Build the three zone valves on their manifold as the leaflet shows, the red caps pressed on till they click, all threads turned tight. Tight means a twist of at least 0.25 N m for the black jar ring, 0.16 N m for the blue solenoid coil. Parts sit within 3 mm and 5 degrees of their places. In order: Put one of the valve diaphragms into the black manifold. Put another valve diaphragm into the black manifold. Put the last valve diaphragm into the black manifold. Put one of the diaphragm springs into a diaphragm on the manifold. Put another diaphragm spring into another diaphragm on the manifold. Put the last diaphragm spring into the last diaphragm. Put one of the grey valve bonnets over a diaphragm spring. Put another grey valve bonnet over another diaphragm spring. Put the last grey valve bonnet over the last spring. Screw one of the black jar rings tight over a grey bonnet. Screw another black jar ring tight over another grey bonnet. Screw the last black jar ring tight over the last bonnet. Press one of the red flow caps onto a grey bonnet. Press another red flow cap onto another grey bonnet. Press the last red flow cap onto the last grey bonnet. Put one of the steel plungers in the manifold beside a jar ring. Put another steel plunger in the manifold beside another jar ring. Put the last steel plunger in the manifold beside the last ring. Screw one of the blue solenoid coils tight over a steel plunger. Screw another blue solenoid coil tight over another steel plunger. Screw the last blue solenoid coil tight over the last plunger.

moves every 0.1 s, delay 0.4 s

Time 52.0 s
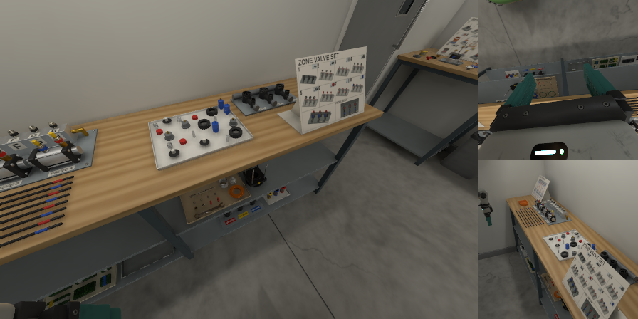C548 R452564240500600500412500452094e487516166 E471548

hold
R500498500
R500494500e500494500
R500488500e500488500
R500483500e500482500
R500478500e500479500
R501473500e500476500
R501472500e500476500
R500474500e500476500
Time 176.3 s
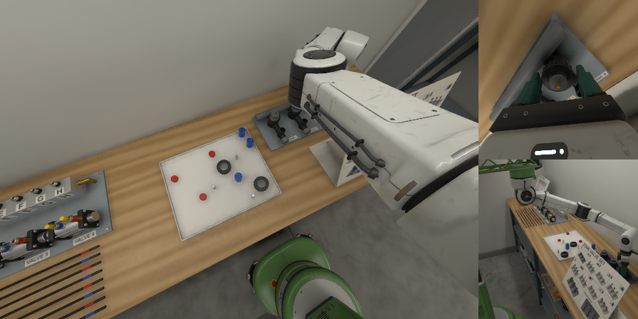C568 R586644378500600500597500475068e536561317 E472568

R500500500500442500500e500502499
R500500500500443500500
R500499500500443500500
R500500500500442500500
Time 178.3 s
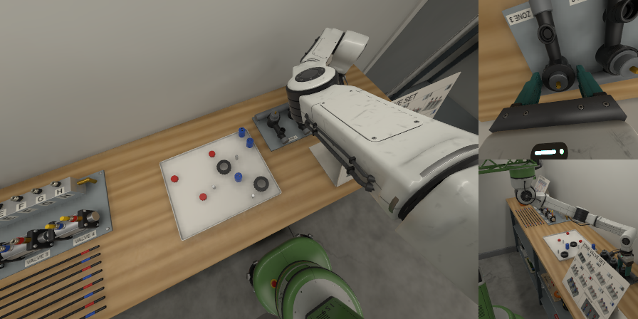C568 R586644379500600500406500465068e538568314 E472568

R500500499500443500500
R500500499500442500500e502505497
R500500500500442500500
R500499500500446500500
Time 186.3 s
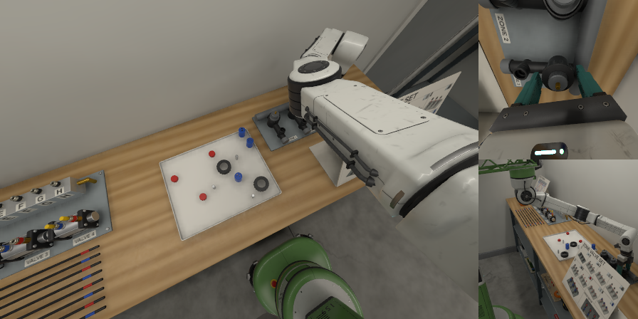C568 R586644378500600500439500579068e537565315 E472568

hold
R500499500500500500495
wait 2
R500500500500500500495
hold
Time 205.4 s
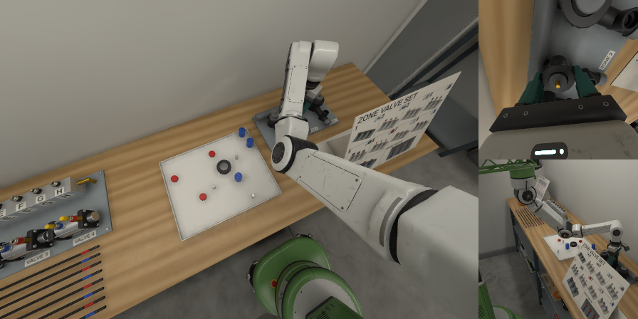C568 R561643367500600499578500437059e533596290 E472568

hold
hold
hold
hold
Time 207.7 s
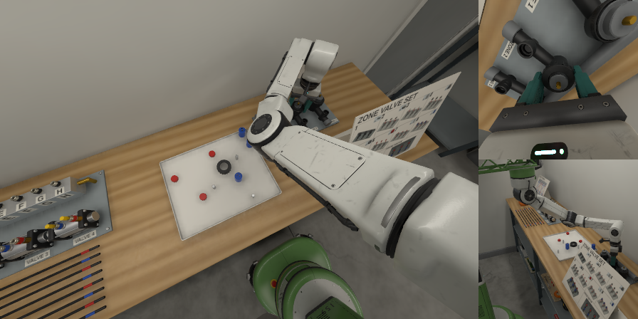C568 R561643367500600500406500535058e517581297 E472568

R501500501500558500500
R501500501500558500500
R501500500500558500500
R500500500500558500500e496487507
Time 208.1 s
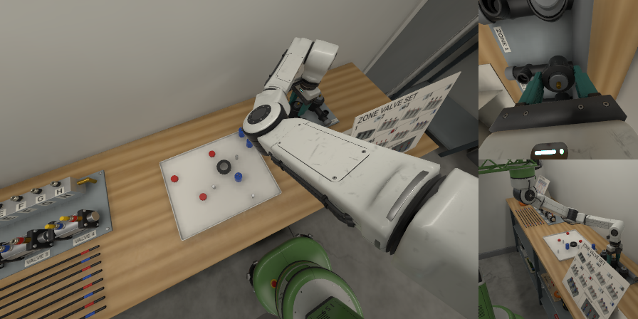C568 R561643367500600500462500593058e514577300 E472568

R500500500500557500500
R500500500500557500500
R500500500500558500500
R500500500500558500500
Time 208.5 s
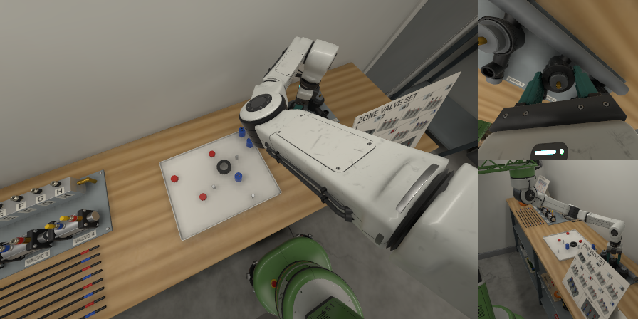C568 R561643367500600500544500590058e513572302 E472568

R500500500500554500510e498489505
R500500500500535500500
hold
hold
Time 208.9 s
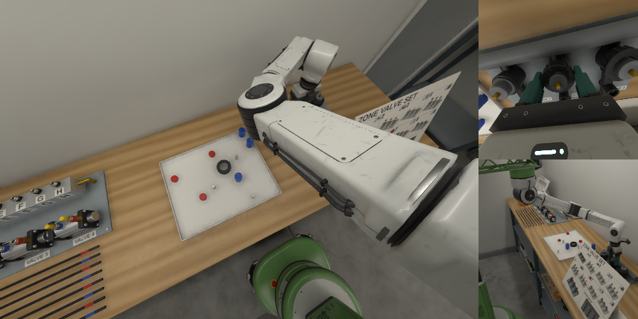C568 R561643367500600500596500528058e511568304 E472568

hold
hold
hold
hold
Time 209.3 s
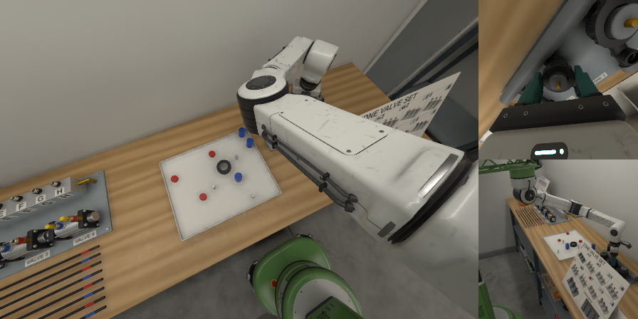C568 R561644367500600500597500477065e511565305 E472568

R500499500500477500500
R500499500500454500500
R501500499500443500500
R501500499500443500500e502509496
R500500500500443500500
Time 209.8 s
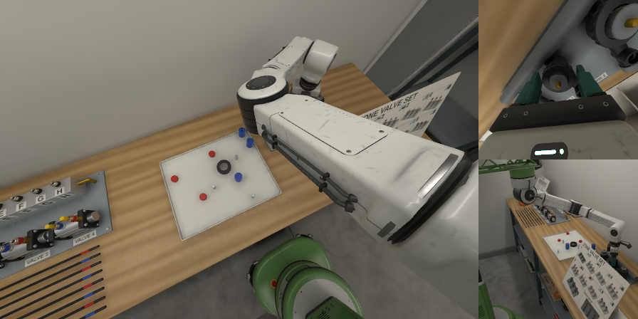C568 R561644368500600500598500480068e511565305 E472568

R500499500500442500500
R500500500500442500500
R500500500500442500500e504509496
R500500500500443501500
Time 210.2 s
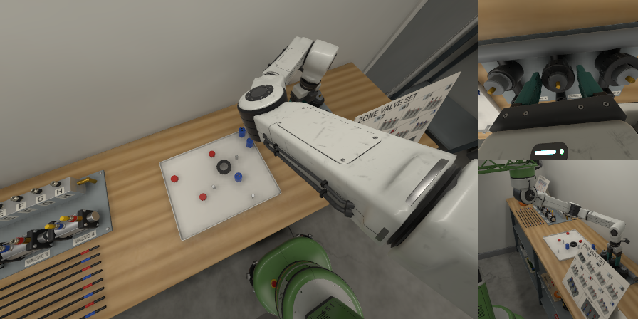C568 R561643368501600500582500557068e511569303 E472568

R500500500500443501500
R500500500500442500500
R500500499500442500500e505511495
R500499500500443500500
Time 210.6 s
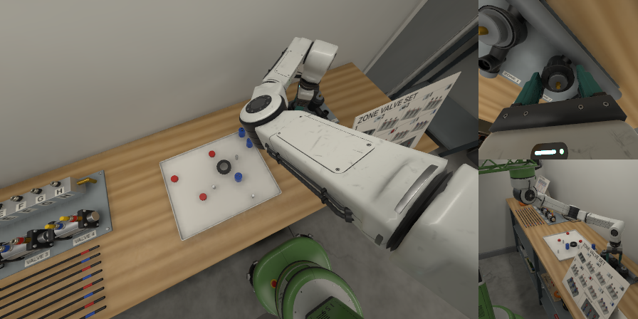C568 R561644368501600500513500599068e513574301 E472568

R500499500500443500500
R501500500500442500500
R501500500500442500500e508510495
R500500500500443500500
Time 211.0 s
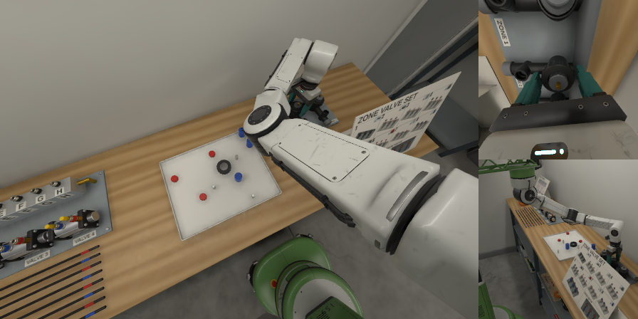C568 R561643367500600500435500576068e515578299 E472568

R500499499500443500500
R500500499500442501500
R500500500500442501500e509510495
R500500500501443500500
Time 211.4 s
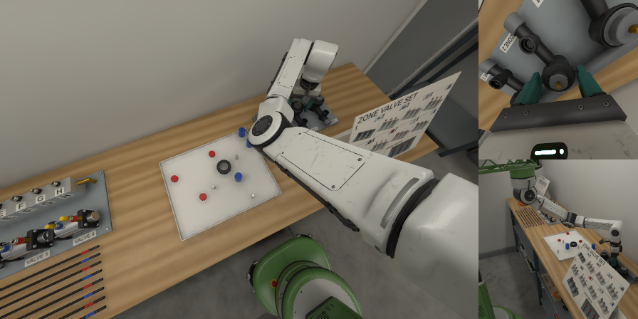C568 R561643368500600500400500503068e518583297 E472568

R500499500501443500500
R501499500500443500500
R500500500500442500500e511507496
R500500499500442500500
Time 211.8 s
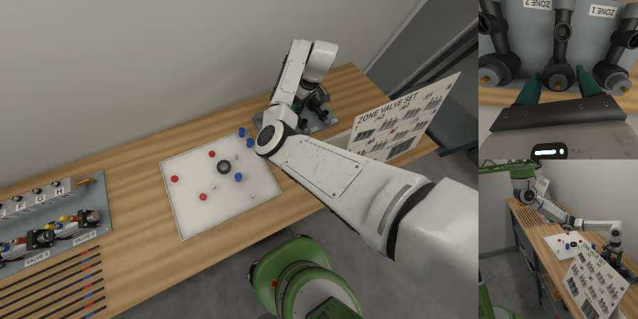C568 R561643367500600500430500428068e522587294 E472568

R500499500500443500500
R501500500500443500500
R500500500501446500500e510507496
R500500500501465500500
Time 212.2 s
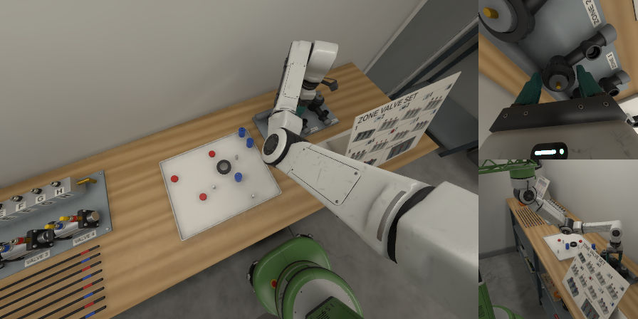C568 R561644367500600500506500400068e527592292 E472568

hold
hold
R500500499500500501460
R500499500500500500460
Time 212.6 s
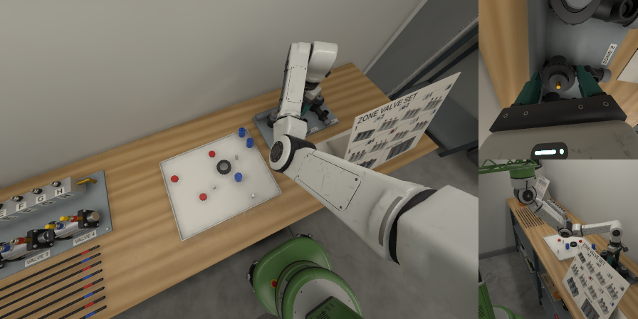C568 R561644368500600500575500433068e532595290 E472568

R501499500500500500460
hold
hold
R500500500500500500460
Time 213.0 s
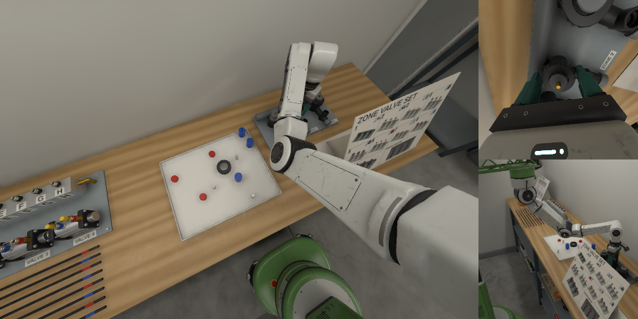C568 R561644367500600500578500437068e532595290 E472568

R499500500500500500490
R499500500500500500490
R499500500500500500490
hold
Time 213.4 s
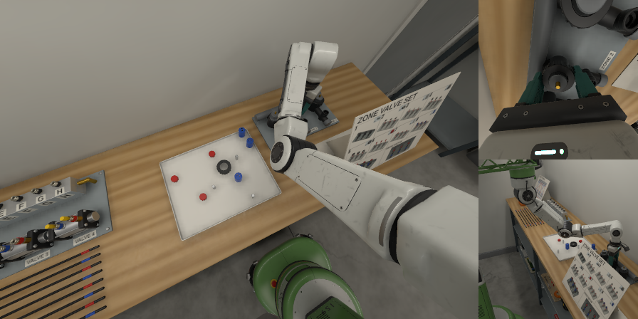C568 R561644367500600500578500437058e533595290 E472568

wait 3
R500500500500523500500
R500500500500547500500
R499500500500557500500
R499500500500558500500e486491506
R499500500500558500500
R499500500500558501500
R499500501500558501500
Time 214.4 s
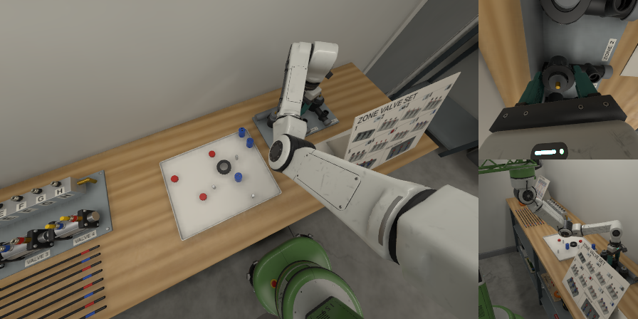C568 R562644367500600500554500416058e531595290 E472568

R499500501500558501500e487487507
R499500501500558500500
R499500501500558501500
R499500501500558501500
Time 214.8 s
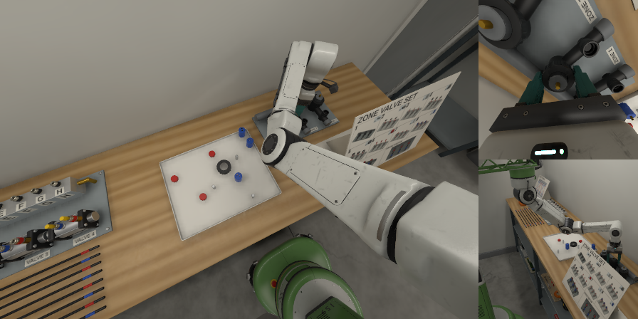C568 R562643367500600500485500401058e526591292 E472568

R499500501500558501500e490487508
R500500501500558501500
R500500501500558501500
R500500501500558501500
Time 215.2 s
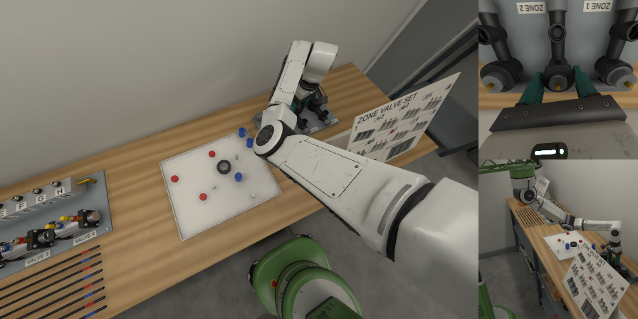C568 R561644367500600500411500454058e521587294 E472568

R500500501500558501500e492486508
R500500501500558501500
R500500501501558500500
R501500501501558500500
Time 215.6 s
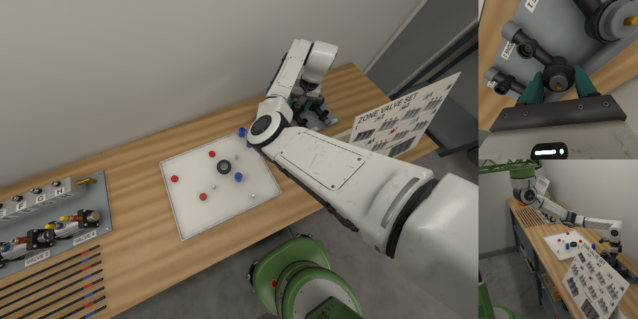C568 R561644367500600500406500535058e517582297 E472568

R501500501501558500500e495487507
R501501501500558500500
R501501500500558500500
R501501500501558500500
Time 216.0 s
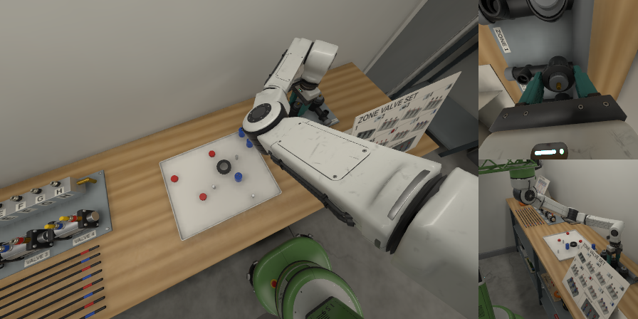C568 R561644367500600500462500593058e514577300 E472568

R501501500500558500500
R501501500500557500500e497488506
R501501500500557500500
R500501500500558500500
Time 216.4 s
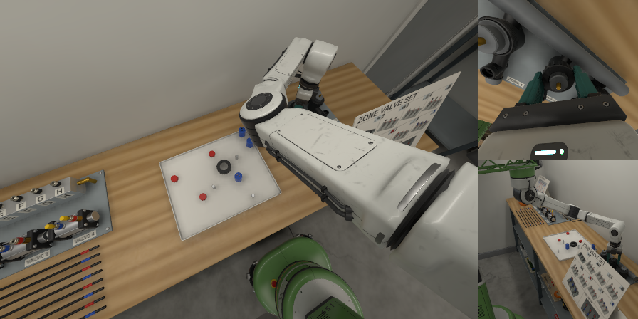C568 R561644367500600500544500590058e513572302 E472568

R500501499500554500510
R500500499500535500500
hold
hold
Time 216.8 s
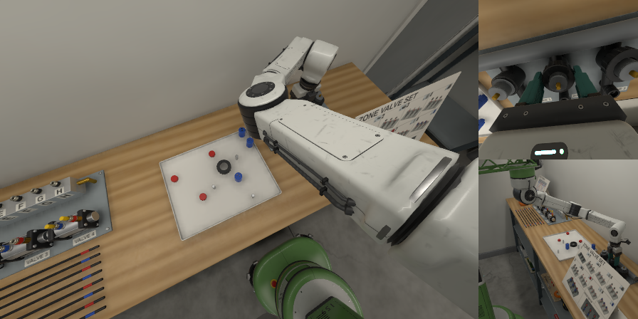C568 R561644368500600500596500529058e511567304 E472568

hold
R500500500
R500500500500500500500
hold
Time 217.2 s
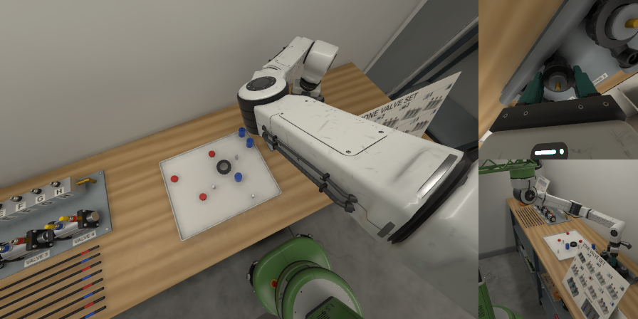C568 R561644368500600500597500477058e511566305 E472568

hold
R500499500500477500500e501501500
R500499500500454500500
R501500500500444500500
R500500500500444500500
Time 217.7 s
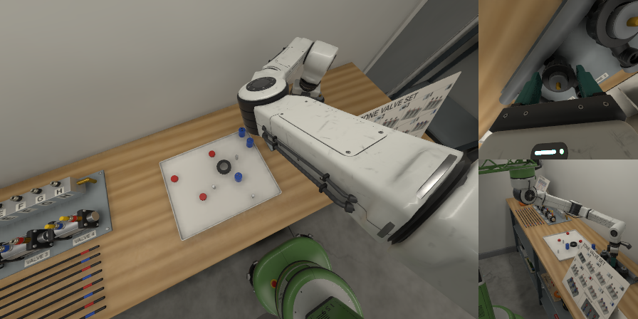C568 R561644367500600500597500477068e511566305 E472568

R500499500501443500500e501508496
R500500500501443500500
R500500500500443500500
R500500500500443500500
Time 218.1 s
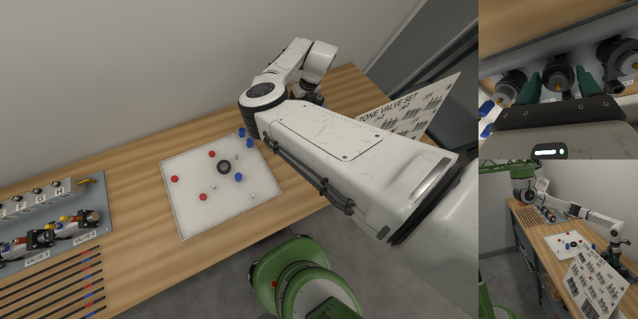C568 R561644367500600499592500538068e512568304 E472568

R500499500500443500500e504509496
R501500499500443500500
R500500500500443500500
R500500500500444500500
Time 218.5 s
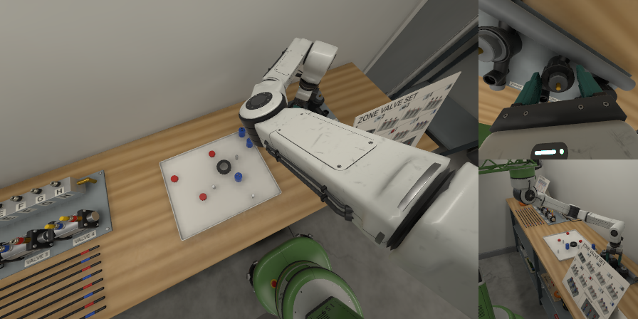C568 R561644367501600500535500594068e512572302 E472568

R500499500500444500500e505509496
R501500499500443500500
R501500499500443500500
R500500500500443500500
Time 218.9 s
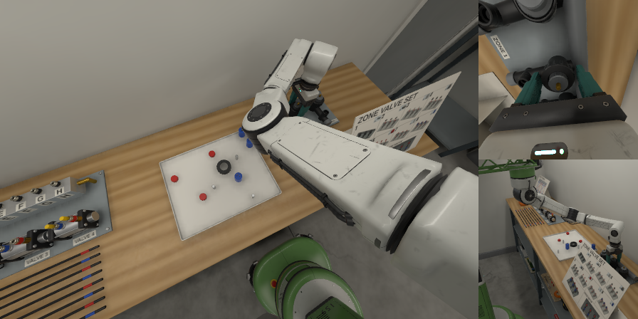C568 R561644368500600500455500589068e514577300 E472568

R500500500500443500500e508509495
R500500500500443500500
R500499500500444500500
R500500500500444500500
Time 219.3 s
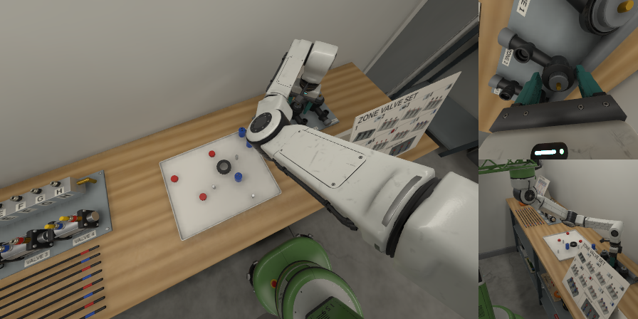C568 R561644367500600500404500528068e517581297 E472568

R500500500500443500500
R500500499500443500500e509509496
R500499500500443500500
R500499500500443501500
